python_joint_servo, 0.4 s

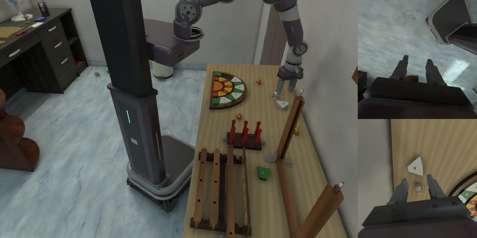R joints 58 64 17 71 1 28 -105, 306 -578 85, 0 1 -100, -73 69 1, 50. L joints 65 25 40 124 0 -10 65, 150 383 152, 0 0 -100, -76 -65 0, 47. Torso joints 808. Base. Camera -762 -763 745, 60 48 -65, 59 -80 -4
right.servo_j([1.011, 1.110, 0.302, 1.245, 0.019, 0.491, -1.840])
right.gripper.move(0.050)
left.servo_j([1.139, 0.444, 0.703, 2.170, -0.006, -0.175, 1.139])
left.gripper.move(0.047)
torso.move(0.808)
base.move(0.000, 0.000, 0.000)

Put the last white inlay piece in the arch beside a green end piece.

right.servo_j([1.027, 1.136, 0.284, 1.207, 0.001, 0.512, -1.827])
left.servo_j([1.138, 0.444, 0.703, 2.170, -0.003, -0.175, 1.137])
